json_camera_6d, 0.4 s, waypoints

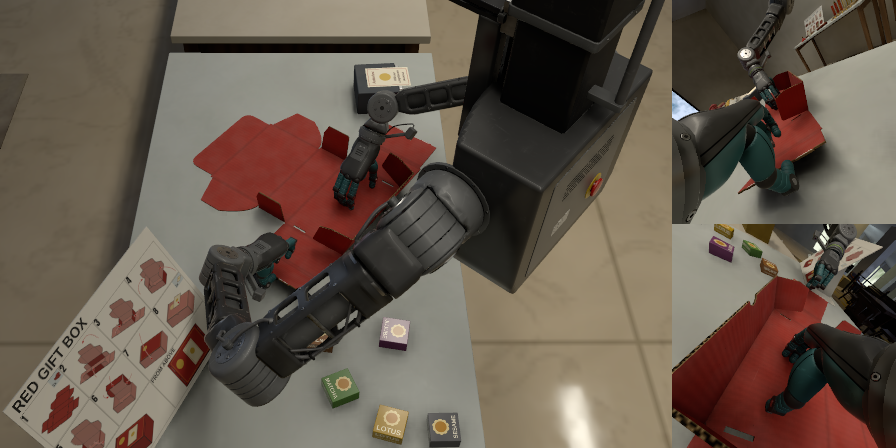R 60 -72 1879, 2 67 74, -64 58 -51, 71, tips 15 3 124, 21 91 125, 4 88 125, -12 91 122. L -119 96 1696, 15 43 89, -56 78 -28, 27, tips 17 -18 106, 16 -75 108, 6 -43 74, -10 -40 66. Base. Camera 1416, 1 -64 -77
{"right": {"position": [0.060, -0.072, 1.879], "rotation": [0.770, 0.461, -0.442, -0.638, 0.580, -0.506], "gripper": 0.071, "thumb": [0.015, 0.003, 0.124], "index": [0.021, 0.091, 0.125], "middle": [0.004, 0.088, 0.125], "ring": [-0.012, 0.091, 0.122]}, "left": {"position": [-0.119, 0.096, 1.696], "rotation": [0.812, 0.457, -0.363, -0.562, 0.778, -0.279], "gripper": 0.027, "thumb": [0.017, -0.018, 0.106], "index": [0.016, -0.075, 0.108], "middle": [0.006, -0.043, 0.074], "ring": [-0.010, -0.040, 0.066]}, "base": [0.000, 0.000, 0.000]}

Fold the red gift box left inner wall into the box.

{"right": {"position": [0.066, -0.058, 1.891], "rotation": [0.767, 0.448, -0.459, -0.639, 0.593, -0.490], "gripper": 0.067, "thumb": [0.016, 0.016, 0.125], "index": [0.021, 0.090, 0.125], "middle": [0.001, 0.106, 0.127], "ring": [-0.012, 0.091, 0.122]}, "left": {"position": [-0.096, 0.073, 1.705], "rotation": [0.806, 0.461, -0.372, -0.533, 0.837, -0.119], "gripper": 0.019, "thumb": [0.017, -0.025, 0.103], "index": [0.016, -0.075, 0.108], "middle": [0.006, -0.043, 0.075], "ring": [-0.010, -0.040, 0.067]}, "base": [0.000, 0.000, -0.001]}
